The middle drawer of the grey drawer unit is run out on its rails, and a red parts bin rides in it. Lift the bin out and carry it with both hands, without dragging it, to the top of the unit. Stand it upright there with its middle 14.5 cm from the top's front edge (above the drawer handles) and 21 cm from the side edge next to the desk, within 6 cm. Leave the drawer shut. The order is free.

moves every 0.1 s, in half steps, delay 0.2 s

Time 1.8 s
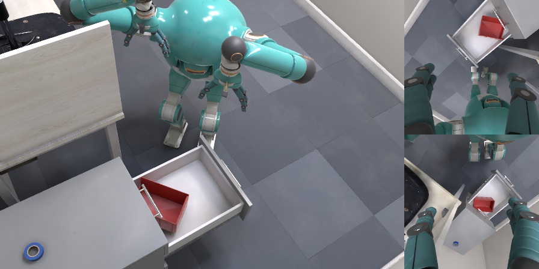C556 R472749502500600499597500477126t500425646i512574647m488574647e409729521 L538755452500600500402500522126t500575645i512426647m488426647e601733471

R499464498e500462509 L502464499e498462505
R499470498e498464508 L499470498e500464504
R499480498502500499500e497472506 L498480496e502470504
R499492498e497486504 L499494498502500499500e501486502
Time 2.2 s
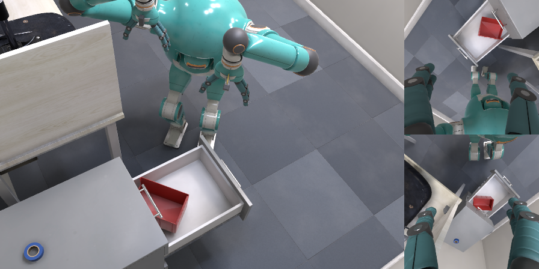C556 R472741501500600499597500477126t500425646i512574647m488574647e410721522 L538748452500600500403500522126t500575645i512426647m488426647e601725472

hold
hold
hold
hold
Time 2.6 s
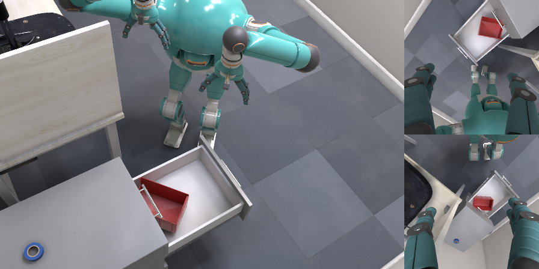C556 R472741501501600500597499477126t500425646i512574647m488574647e409719523 L538748451501600501403501522126t500575645i512426647m488426647e601723472

R519502497489496506500t500502500i500498500m500498500 L499510489498500501500t500497500i500503500m500503500
R540510490480492513500t500511500i500489500m500489500 L496524477497498504500t500489500i500511500m500511500
R557516483471490518500t500512500i500488500m500488500 L495536466498496505500t500488500i500512500m500512500
R565520478463490520500t500511500i500489500m500489500 L493544458498496508500t500489500i500511500m500511500
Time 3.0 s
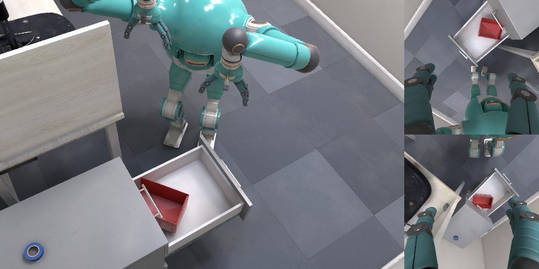C556 R477743499494599489598504481119t500431646i512567647m488567647e413717520 L537752448499600500402499521119t500569646i512433647m488433647e601725472

R569524476459490520500t500508499i500490499m500490499 L491550455496498509500t500492500i500511500m500511500
R572530474456490520500t500506500i500489500m500489500e574466477 L492554452495500507500t500494500i500511500m500511500
R574534468455494518500t500505500i500489500m500489500e581468478 L488560449495500507500t500495500i500511500m500511500
R574538464454496516500t500506500i500488500m500488500e588476477 L486564446496500509500t500494500i500511500m500511500
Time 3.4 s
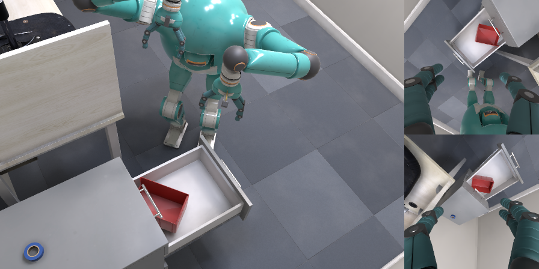C556 R491747494482591462598513485098t500441646i512556647m488556647e428710514 L536762439494600498402495520097t500559646i512444647m488444647e602731469

R572546461454498512500t500507500i500489500m500489500 L485568444493502508500t500493500i500511500m500511500
R571552454453500510500t500508500i500489500m500489500 L483574441493504508500t500492500i500511500m500511500
R563558449455504506500t500508500i500488500m500488500 L482578442493506508500t500492500i500511500m500511500e495532487
R555566442459506504500t500509500i500488500m500488500 L481582440490508508500t500491500i500512500m500512500
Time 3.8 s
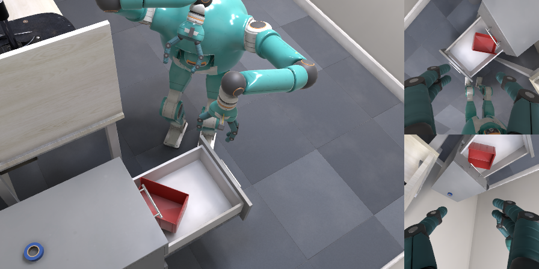C556 R508759483472566431596518479075t500449646i512541647m488541647e449707508 L531779425487599494403488523075t500550646i512459647m488459647e602739466

R541572438465508503500t500509500i500495500m500495500 L478580444489512506500t500491500i500506500m500506500
R531578435472510499500t500509500i500495500m500495500 L477582446489516506500t500491500i500505500m500505500
R516580434479512495500t500510500i500496500m500496500e555552467 L478578451489518506500t500490500i500504500m500504500
R505582434485514494500t500503500i500499500m500499500e537554468 L478574455490518503500t500497500i500501500m500501500
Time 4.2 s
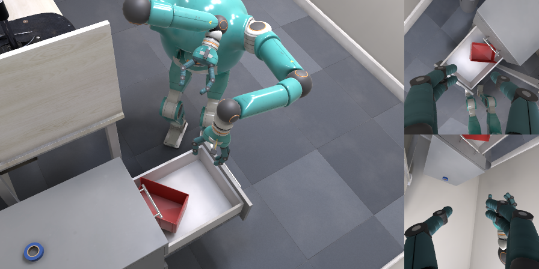C556 R517772471467549419594514470058t500458646i512533647m488533647e469714501 L527795414482598489406486532058t500541646i512466647m488466647e599747462

R489582435493516492500t500507499i500492499m500492499e517556468 L477570462489520501500t500493498i500508498m500508498
R478582435500516491500t500504500i500499500m500499500 L477568467489520501500t500496500i500502500m500502500
R473580438501516490500t500505500 L477562471489522501500t500492499i500506499m500506499
R470582441503518489500t500508499i500496499m500496499 L477560474488524500500t500484497i500510498m500510498
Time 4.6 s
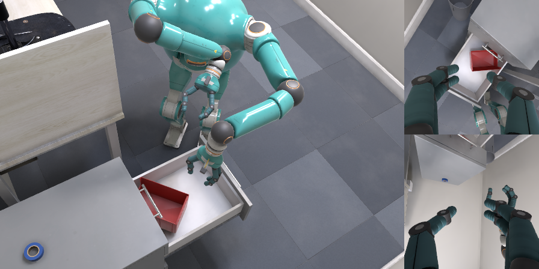C556 R514793454459546421590507457045t500466646i512528647m488528647e474726494 L521813405478596485413487548044t500533645i512472646m488472646e594756459

R470586446504520486500t500502500i500501500m500501500 L476562477488526500500t500499500i500498500m500498500
R469586448503524485500e490562478 L475564479487530501500
R470588453502528483500e497564481 L472564483485534501500
R472590458501530481500 L471564484485536501500
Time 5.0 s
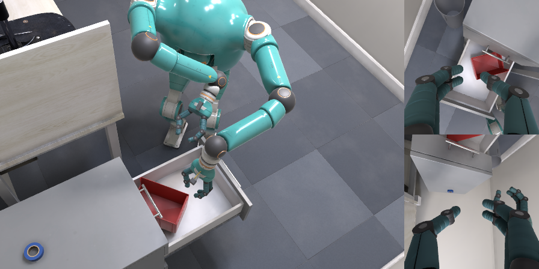C556 R507812443451552430581499442042t500470645i512529647m488529647e471741488 L515827400474595482426493567040t500529645i512472646m488472646e589764458

R473592463498532480500 L470564487482538501500
R471594468498536480500 L469566490482540501500
R472594474496538480500 L468564495481542503500
R473594480493540479500e511576499 L469564497481544506500
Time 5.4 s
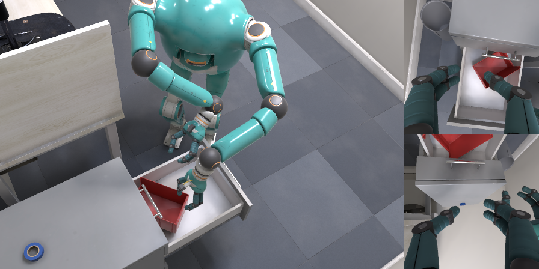C556 R501833435442560444562487422043t500469646i512529647m488529647e471758485 L508842397467592479450502586044t500531645i512470646m488470646e584773458

R475588484491542480500 L470562498482542505500
R478584489489542481500 L469560501483542507500
R479582495486542483500 L470554503482544510500
R481576499485542485500 L473550506482542510500
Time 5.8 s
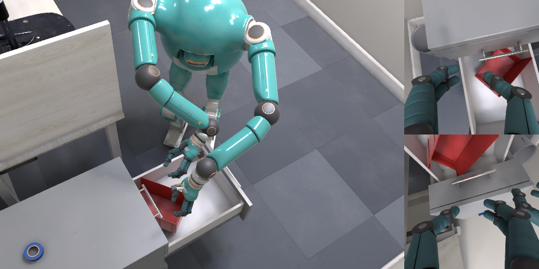C556 R495853433436565460531474408043t500469646i512529647m488529647e474775485 L501855397455587480480512597044t500531645i512470646m488470646e580784459

R485564501486536487500 L476542506486534508500
R488548502488528491500 L481534506490526508500
R494526501 L489518504494516506500
R500508500499504498500 L498506501
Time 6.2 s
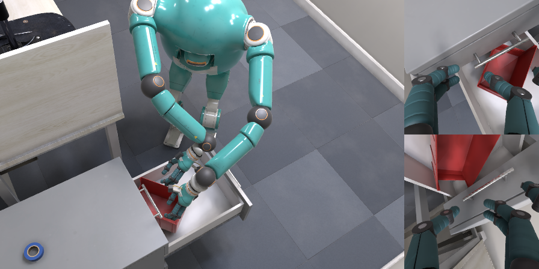C556 R492865433432567470506464407043t500469646i512529647m488529647e478789489 L496863399446582484501519598044t500531645i512470646m488470646e576793462

R500500500
hold
R500502500
R502510499e496520500 L500510500e497508499
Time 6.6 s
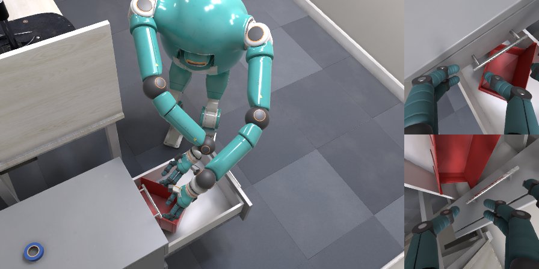C556 R491866433432568471504464407043t500469646i512529647m488529647e478790489 L496864399444582485503521598044t500531645i512470646m488470646e575794462

R503526501e486552503 L500526500502500499500e499526498
R500542500e480574504 L499544503e503544496
R500552500e483586507 L500554500e504552495
R500554500500498500500e489586508 L502554499e504554495
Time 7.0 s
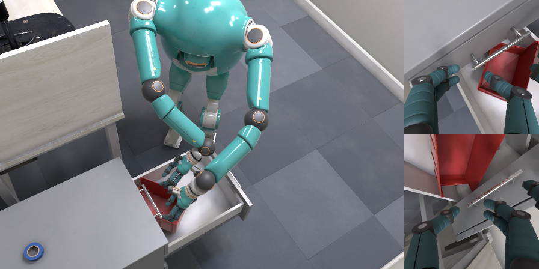C556 R492874433433568472503464407043t500469646i512529647m488529647e476800490 L496871399445582485503520598044t500531645i512470646m488470646e575800462

R500546500e489572506 L500544500e506548494
R499538498e491560500 L500538500e508542493
R500534500e491558500 L499534498e510540492
R500534500e491562500 L499534498e510540492
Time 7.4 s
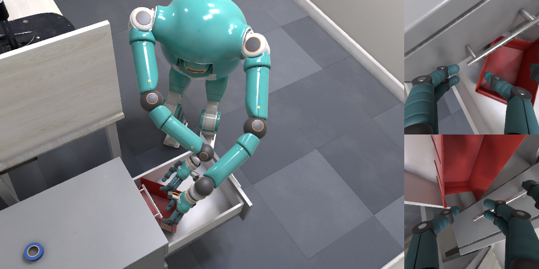C556 R491884433433568471504465407043t500469646i512529647m488529647e474816491 L496882399445582485503520598044t500531645i512470646m488470646e576811461

R500534500e492564502 L500534500e511540492
R502532499e493568504 L500530500e513540491
R501520497498500501500e490568503 L499518498e518536488
Re495550507 Le514520492
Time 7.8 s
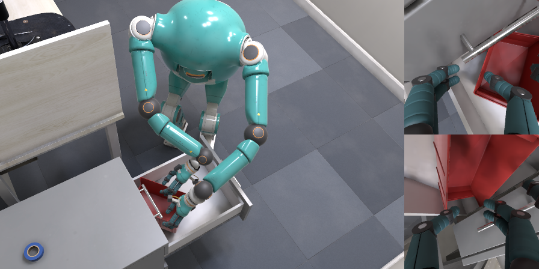C556 R492891433433568471504465407043t500469646i512529647m488529647e472830492 L496889399445582485503520598044t500531645i512470646m488470646e579820459

R499498498 L499496498
hold
L501504502500500500500
L501506502
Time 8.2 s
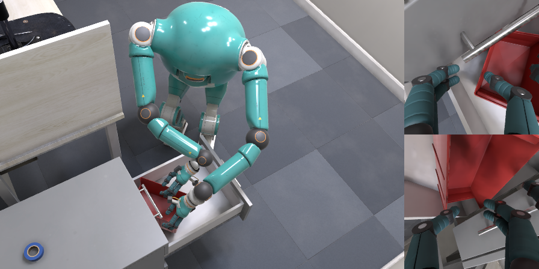C556 R491891433432568471504464407043t500469646i512529647m488529647e471837493 L496888399445582485503520598044t500531645i512470646m488470646e580822457

hold
Re505518513
Re511532524
Re515534528
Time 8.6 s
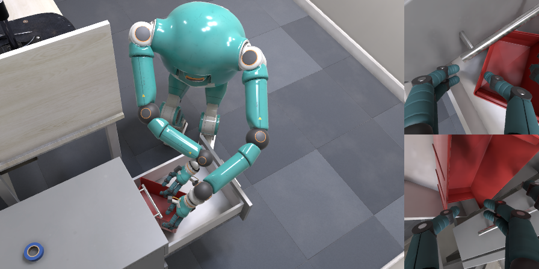C556 R491891433433568471504464407043t500469646i512529647m488529647e472838494 L496888399445582485503520598044t500531645i512470646m488470646e581822458

R502500499e518530529
Re521528530
Re523526529
R500500500498500501500e524524530
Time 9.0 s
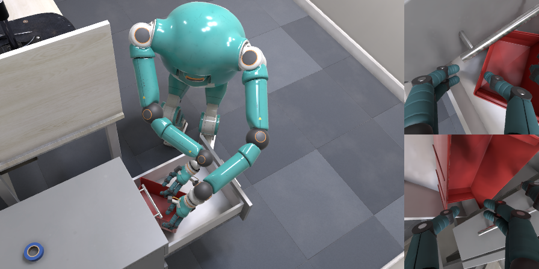C556 R492891433433568472503464407043t500469646i512529647m488529647e476845500 L496888399445582485503520598044t500531645i512470646m488470646e581822458

Re528520530
Re530516529
Re529514528
hold
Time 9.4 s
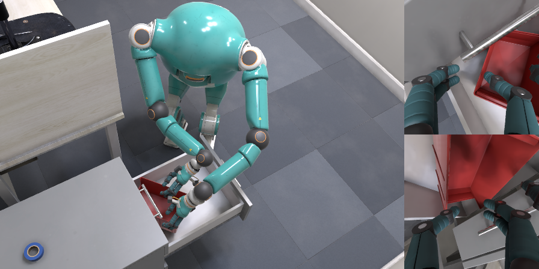C556 R492891433432568471503464407043t500469646i512529647m488529647e482849506 L496888399445582485503520598044t500531645i512470646m488470646e581822458

R499500498
hold
hold
hold
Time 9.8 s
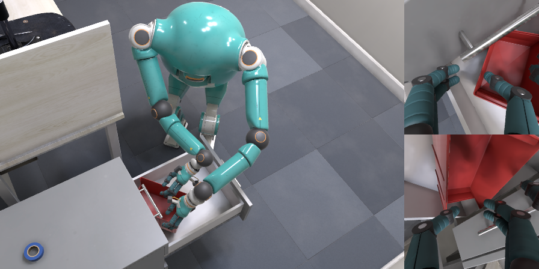C556 R491891433432568471504464407043t500469646i512529647m488529647e484850508 L496888399445582485503520598044t500531645i512470646m488470646e581822458

R497502506502504495500t500505500i500495500m500495500 L498502501498502501500t500495500i500504500m500504500
R493502513505508488500 L497504504499504503500
R489504517506510483500t500505500i500495500m500495500 L494506506500506504500i500504500m500504500
R488504520506514478500t500505500i500495500m500495500 L494508506500508504500t500495500i500504500m500504500
R487506526509516475500t500501500i500499500m500499500 L491510509498510505500t500495500i500504500m500504500
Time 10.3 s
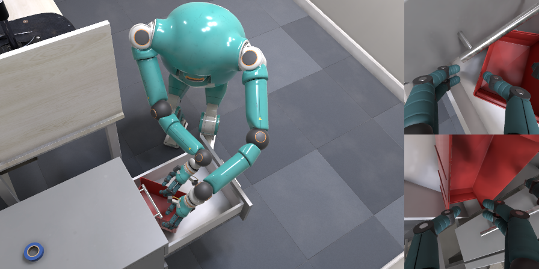C556 R490891435435572475498466406036t500473646i512526647m488526647e482852509 L495889399443581486505521598037t500527645i512473646m488473646e581823458

R485506527509514475500t500508498i500494499m500494499 L490514510498512508500i500504500m500504500
R482516526510514476500t500502500i500497500m500497500 L485528515499514510500t500499500i500500501m500500501
R483528523509512479500t500508498i500494499m500494499 L484542516498514508500t500494498i500505499m500505499
R485542515507506487500t500499500i500501500m500501500 L485548510498510505500t500499500i500502500m500502500
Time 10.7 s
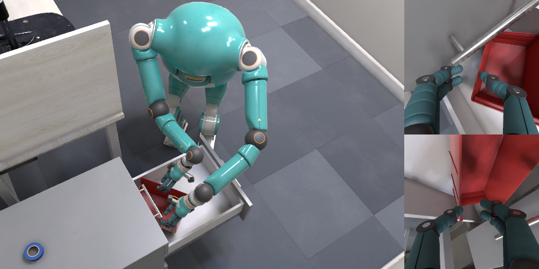C556 R487894441450586488480475405024t500479645i512521646m488521646e479855512 L493893402437577491513522597028t500522645i512477646m488477646e579828460

R489548506502502495500t500499500i500501500m500501500 L491550505t500495499i500505499m500505499
R493544504t500497501 L494544501t500502501i500499500m500499500
R496532502 L496534502i500500501m500500501
R498518501 L496518502
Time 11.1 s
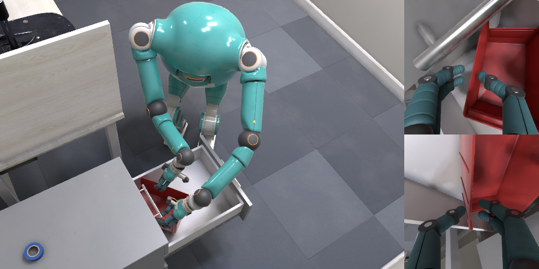C556 R485903444455589492475479405024t500479645i512521646m488521646e478858515 L490903404435576493517523596021t500519645i512480646m488480646e572833463

R500506500
hold
R500500500
Rt500503500i500497500m500497500 Lt500496500i500505499m500505499
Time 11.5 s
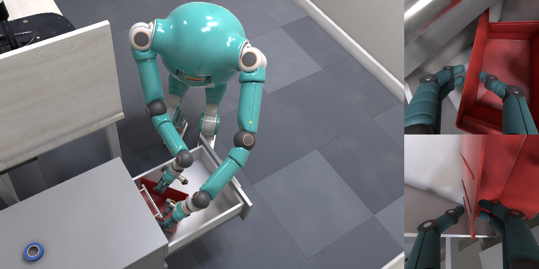C556 R485906444455589492475479405025t500478645i512521646m488521646e478858515 L490905404435576493517523596025t500521645i512480647m488480647e570834463

Rt500504500i500496500m500496500 Li500506499m500506499
Rt500504500 Lt500495500i500506500m500506500
Rt500504500i500496500m500496500 Lt500495500i500505500m500505500
Rt500504500i500496500m500496500 Lt500495500i500504500m500504500
Rt500504500i500496500m500496500 Lt500495500i500505500m500505500
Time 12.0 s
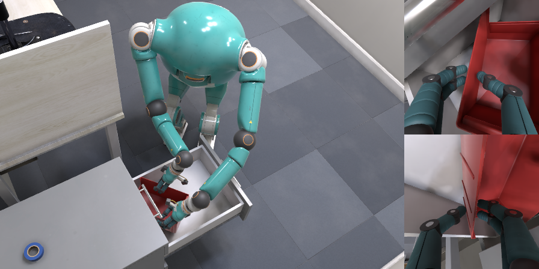C556 R485906444455589492475479405017t500483645i512517646m488517646e477858515 L490905404435576493517523596014t500516645i512485647m488485647e570834463

Rt500504500i500496500m500496500 Lt500495500i500505500m500505500
Rt500504500i500496500m500496500 Lt500495500i500505500m500505500
Rt500504500i500496500m500496500 Lt500495500i500505500m500505500
Rt500504500i500496500m500496500 Lt500495500i500503500m500505500
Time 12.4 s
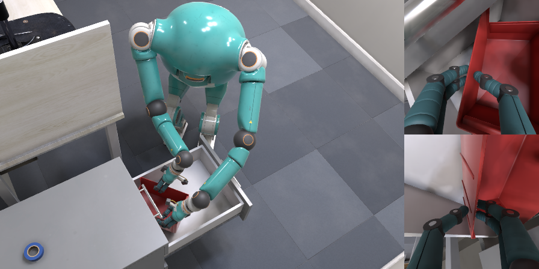C556 R485906444455589492475479405007t500488645i512512646m488512646e478858515 L490905404435576493517523596002t500510645i512491647m488491647e570834463

Rt500499500i500496500m500496500 Lt500495498i500504498m500504498
Rt500499500i500496500m500496500 Lt500486492i500512494m500511494
Ri500496500m500496500 Lt500478486i500519490m500518490
Rt500501500i500501500m500501500 Lt500477485i500520489m500519489
Rt500511496i500494497m500494497 Lt500477486i500520490m500519490
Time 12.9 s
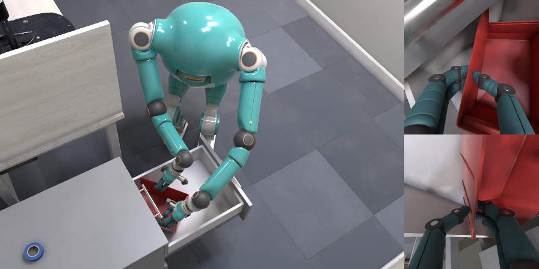C556 R485905444455589492475479405002t500488645i512507647m488507647e478858515 L490905404435576493517523596000t500507644i512492646m488493646e570834463

Rt500520490i500487493m500487493
R500498500t500525486i500481490m500481490 L500496500
R505486502t500522487 L504486503
R512474505t500522487 L512476505
R535480513 L532480512
R555490522 L554492520
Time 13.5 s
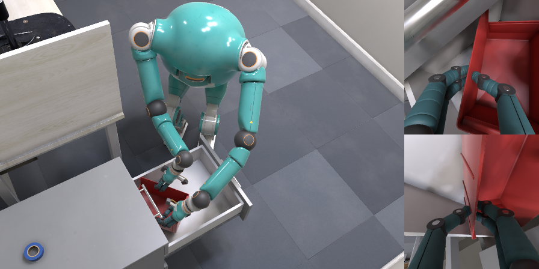C556 R486903444455589492475479405000t500492644i512506646m488506646e478858515 L491903404435576493517523596000t500507644i512492646m488493646e574833463

R573494529 L574496526
R575490529 L574490528
R555468522 L554468520
R530452513 L530452509
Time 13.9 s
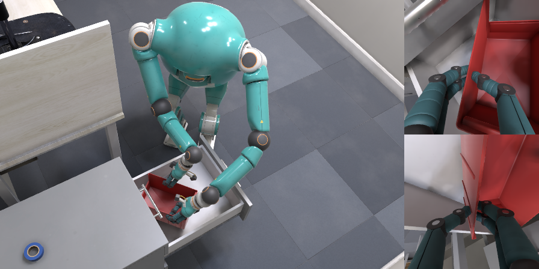C556 R498901449455589492475479405000t500492644i512506646m488506646e487857517 L503901409435576493517523596000t500507644i512493646m488493646e593833464

R513466507 L511464503
R504488503
L501498497
hold
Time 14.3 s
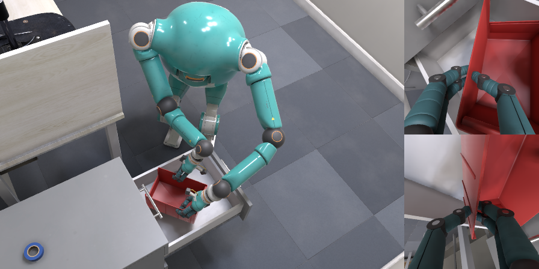C556 R504894452455589492475479405000t500492644i512506646m488506646e489855517 L510894411435576493517523596000t500507644i512493646m488493646e599829464

R501498502 L504496498500498500500
R515494503500492500500 L527494503500490500500
R531488506500480500500 L557490508500482500500
R543484508500472500500 L582484512500474500500
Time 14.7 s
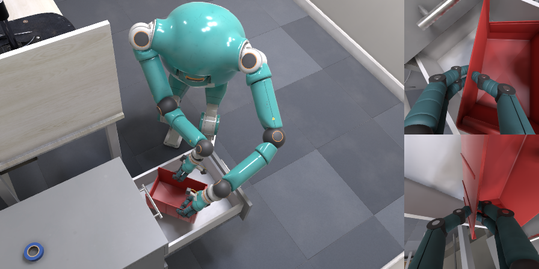C556 R506894451455589491478479405000t500492644i512506646m488506646e490855517 L512894412435576491514523596000t500507644i512493646m488493646e602828465

R547478506501468502500 L593476515500468500500
R533460498501464502500 L581458510498464501500
R512440484500462500500e501496497 L559438504499462503500
R489422472500464500500e510494501 L537422496501462502500
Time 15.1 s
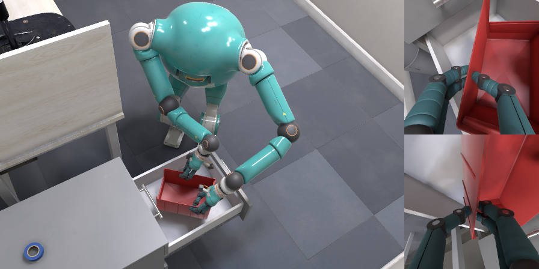C556 R514888451458589480501479402000t500492644i512506646m488506646e492855518 L530888414439576477492523597000t500507644i512493646m488493646e621820471

R478408464500464500500e518490499 L522410490500462500500
R472404461500464500500e518484490 L512406489500464500500
R471404459498462501500e515476482 L510404490500464500500
R471406456498462501500e513470474 L510406492500464500500
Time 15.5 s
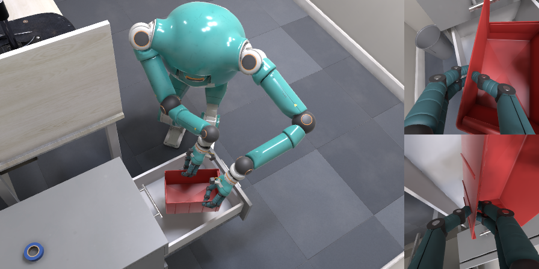C556 R510869444466589470527479406000t500492644i512506646m488506646e495852517 L536869412448576461465523591000t500507644i512493646m488493646e628810474

R473406455498464501500e514464467 L508408493500464500500
R475406454499464503500e514456463 L503408494500464500500
R475406454499464503500e514450458 L502408495500464500500t500478487i500521489m500519490
R472406454498466501500e510444456 L497408495500464500500
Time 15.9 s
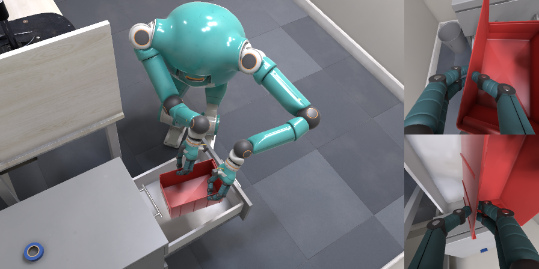C556 R504849434476589462552479418000t500492644i512506646m488506646e498844510 L538849410461576448441523578000t500507644i512493646m488493646e628803472

R467410452500468500500e504440454 L487414493500468500500
R453418453498474501500e495440453 L469420485500474500500
R439430456498482501500e482448455 L449434478502482499500
R424452462498496501500e472462461 L425454468500496500500
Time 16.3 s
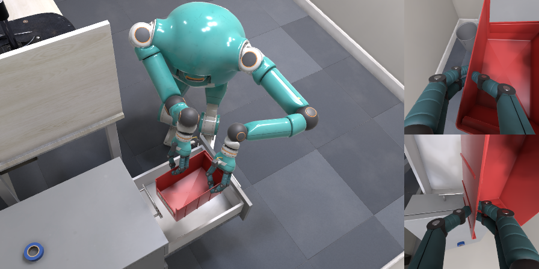C556 R497830423486589457570479432000t500492644i512506646m488506646e498831500 L535829408474575440424523561000t500507644i512493646m488493646e620799465

R414472472498508501500t500521488i500481490m500481490e464478467 L411474462500508500500
R412488480500514500500e461490476 L405488461500514500500
R411496483500518500500 L403496460497518499500
R413498484498518501500 L403498460497518499500
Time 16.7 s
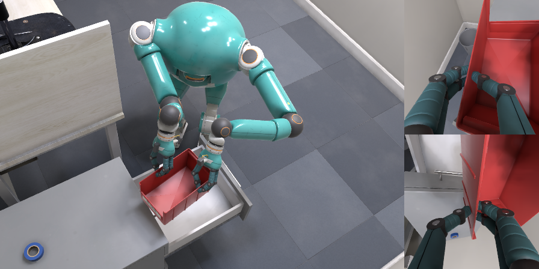C556 R479823416484589457569479430000t500492644i512506646m488506646e491825492 L516823400473576441426522563000t500507644i512493646m488493646e601799456

R416498484498518501500 L404498459498518501500
R413498484500520500500 L403500460498520501500
R415498483500520500500e468484483 L404500462498520501500
R416498484500518500500e479480486 L404498462497518499500
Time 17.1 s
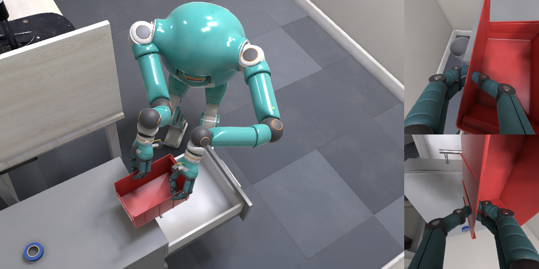C556 R459823413478589460558479421000t500492644i512506646m488506646e481823488 L494823392464576446436522573000t500507644i512493646m488493646e581799452

R419498485500518500500 L405498461497518499500
R425498484498516501500 L412500464498516501500
R431500486498516501500 L417502466498516501500
R443508488500512500500 L431508470498514501500
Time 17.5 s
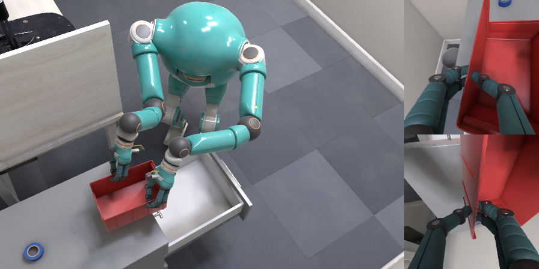C556 R441823409473589463547479414000t500492644i512506646m488506646e474819485 L473823384458576451446522581000t500507644i512493646m488493646e558795453

R453520489500510500500 L444520476498510501500
R467532493498508501500 L461532483498508501500
R482540496 L481540490
R495536498500502500500 L494538494
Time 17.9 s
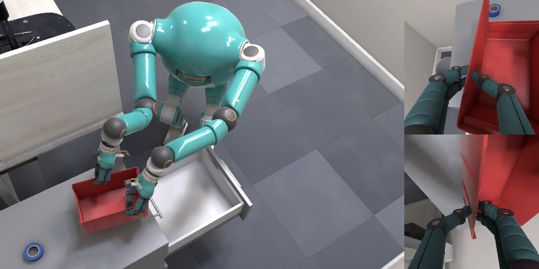C556 R431826407470589466540479411000t500492644i512506646m488506646e468819484 L460826380454576455453522585000t500507644i512493646m488493646e538791460

R500528500 L500532496
R500516500 L501518497
L502506499
R501500502
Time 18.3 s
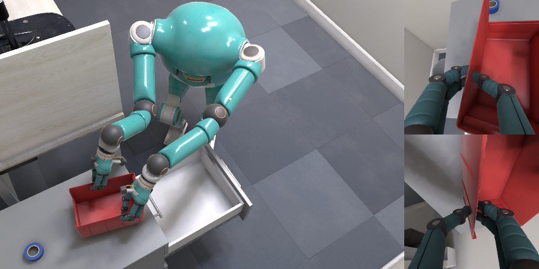C556 R430834407470589466539479410000t500492644i512506646m488506646e468823485 L459834379453576455454522586000t500507644i512493646m488493646e535793461

hold
Rt500520489 Lt500479489i500520490
Rt500510495i500491496m500491496 Lt500490495i500510496m500509496
Rt500499500i500500501m500500501 Lt500501500i500500501m500500501
